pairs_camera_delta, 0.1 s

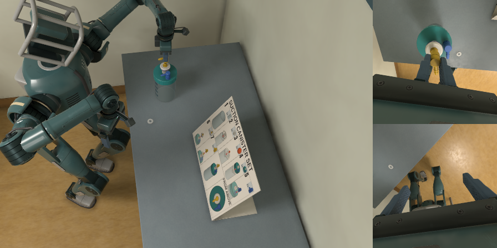R -255 26 1341, -4 54 84, -35 78 -51, 110. L -91 -292 1637, -5 53 85, 4 85 -53, 19. Base. Camera 1502, 4 -54 -84

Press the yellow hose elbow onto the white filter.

L: position x=-4 y=+3 z=+9 rotation rx=+0.0 ry=-0.3 rz=-0.4 grip=-19 | base forward=+0 left=+0 turn_left=+0.0
